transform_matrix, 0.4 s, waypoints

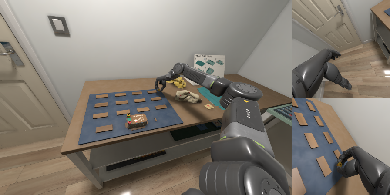R 557 -543 75, 0 0 -100, 98 19 0, 10, tips 15 34 124, 23 60 125, 6 59 125, -10 41 58, -21 40 53. L 404 449 289, 0 0 -100, -100 0 0, 96, tips 15 12 123, 21 -106 124, 4 -106 125, -13 -107 122, -28 -104 102. Base. Head -38 30. Camera 151 -56 470, 59 -53 -61, -60 -79 10
right matrix: -0.189 0.982 0.001 0.557 0.982 0.189 -0.004 -0.543 -0.004 0.001 -1.000 0.075; gripper: 0.010; thumb: 0.015 0.034 0.124; index: 0.023 0.060 0.125; middle: 0.006 0.059 0.125; ring: -0.010 0.041 0.058; little: -0.021 0.040 0.053
left matrix: 0.001 -1.000 -0.002 0.404 -1.000 -0.001 -0.001 0.449 0.001 0.002 -1.000 0.289; gripper: 0.096; thumb: 0.015 0.012 0.123; index: 0.021 -0.106 0.124; middle: 0.004 -0.106 0.125; ring: -0.013 -0.107 0.122; little: -0.028 -0.104 0.102
base: 0.000 0.000 0.000
head: -0.658 0.527

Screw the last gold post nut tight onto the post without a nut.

right matrix: -0.827 0.562 0.000 0.524 0.562 0.827 0.006 -0.463 0.003 0.005 -1.000 0.083; gripper: 0.000; thumb: 0.016 0.043 0.121; index: 0.023 0.055 0.124; middle: 0.006 0.055 0.123; ring: -0.010 0.043 0.056; little: -0.021 0.041 0.051
left matrix: 0.001 -1.000 -0.002 0.404 -1.000 -0.001 -0.003 0.449 0.003 0.002 -1.000 0.289
